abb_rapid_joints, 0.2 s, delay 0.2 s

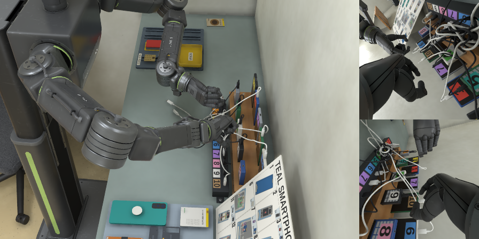R joints 104 48 -135 111 -32 -17 85, 557 -125 177, 64 7 -76, 21 94 27, 11, tips 15 23 90, 14 56 92, 5 37 63, -8 34 55, -18 33 50. L joints 70 35 -108 119 -31 -67 20, 527 31 193, 96 23 -14, -23 97 0, 6, tips 14 -26 90, 15 -53 92, 5 -37 62, -9 -34 55, -18 -32 50. Torso joints 791. Base. Camera 492 -991 1109, -7 70 -71, 99 11 0
T_ROB_R: MoveAbsJ [104.1,48.1,-135.0,111.3,-32.0,-16.5,85.4], vmax, fine, tool0;
T_ROB_R: g_MoveTo 11.0;
T_ROB_R: Set_thumb [14.6,22.8,90.3];
T_ROB_R: Set_index [14.3,56.2,91.6];
T_ROB_R: Set_middle [5.4,36.6,62.7];
T_ROB_R: Set_ring [-8.1,33.6,55.1];
T_ROB_R: Set_little [-17.6,32.6,49.7];
T_ROB_L: MoveAbsJ [69.7,34.6,-108.5,119.1,-30.5,-67.0,20.0], vmax, fine, tool0;
T_ROB_L: g_MoveTo 5.7;
T_ROB_L: Set_thumb [14.2,-26.4,90.5];
T_ROB_L: Set_index [15.1,-52.9,92.1];
T_ROB_L: Set_middle [5.0,-36.6,62.1];
T_ROB_L: Set_ring [-8.7,-34.1,55.5];
T_ROB_L: Set_little [-18.3,-32.5,49.9];
Set_torso [790.7];
Set_base [0.0,0.0,0.0];

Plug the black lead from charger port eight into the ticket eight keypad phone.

T_ROB_R: MoveAbsJ [106.3,40.5,-140.0,112.2,-14.9,-15.2,92.0], vmax, fine, tool0;
T_ROB_R: g_MoveTo 11.2;
T_ROB_R: Set_thumb [14.4,22.5,90.5];
T_ROB_R: Set_index [14.5,56.2,91.6];
T_ROB_R: Set_middle [5.4,36.7,62.9];
T_ROB_R: Set_ring [-8.1,33.6,55.2];
T_ROB_R: Set_little [-17.4,32.7,49.7];
T_ROB_L: MoveAbsJ [69.5,34.7,-108.6,119.0,-30.8,-67.0,20.1], vmax, fine, tool0;
T_ROB_L: g_MoveTo 5.9;
T_ROB_L: Set_thumb [14.2,-26.1,90.4];
T_ROB_L: Set_index [15.0,-53.3,91.4];
T_ROB_L: Set_middle [4.7,-36.7,62.0];
T_ROB_L: Set_ring [-8.8,-34.5,54.7];
T_ROB_L: Set_little [-17.7,-32.6,49.3];
Set_base [-0.1,-0.2,0.0];
